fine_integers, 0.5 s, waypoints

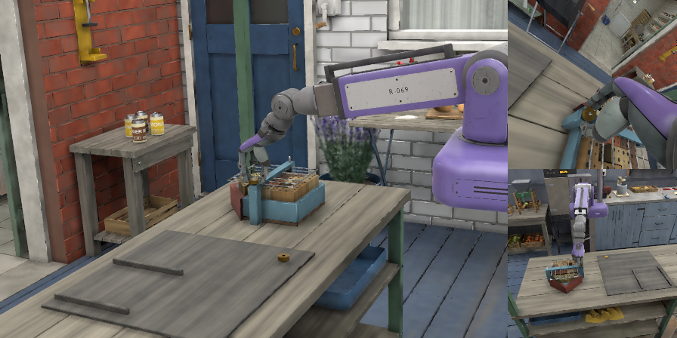R 661 -115 127, -1 -1 -100, 97 -24 -1, 33, tips 15 24 122, 23 71 123, 6 71 123, -9 31 78, -18 33 69. Base. Camera -116 1520 674, 41 -87 -28, -91 -42 -5
66080,-11534,12715,24740,19282,-233,3282,1470,2360,12221,2345,7138,12338,589,7146,12254,-877,3122,7779,-1813,3253,6931,0,0,0

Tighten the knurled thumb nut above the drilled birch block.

66229,-11556,12730,11445,29214,-45,3312,1453,2369,12225,2347,7131,12325,586,7164,12252,-883,3133,7675,-1760,3238,7037,-8,26,0
